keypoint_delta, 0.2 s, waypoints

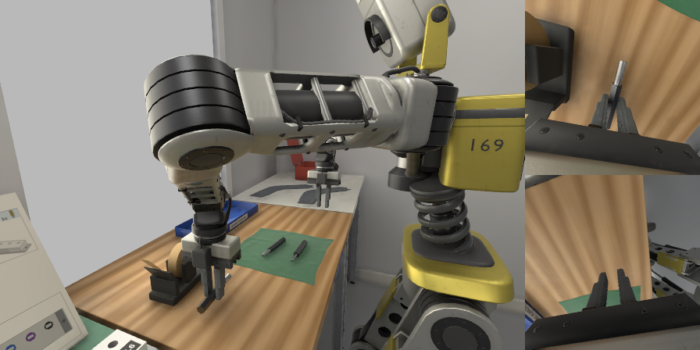R 212 302 914, -5 99 -11, 90 -1 -44, 18. L -111 348 490, 0 100 0, 94 0 -35, 17. Base. Camera 386, -1 20 98, 100 3 0

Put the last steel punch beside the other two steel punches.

R500500500 L525485533485500505516500495 B500500500
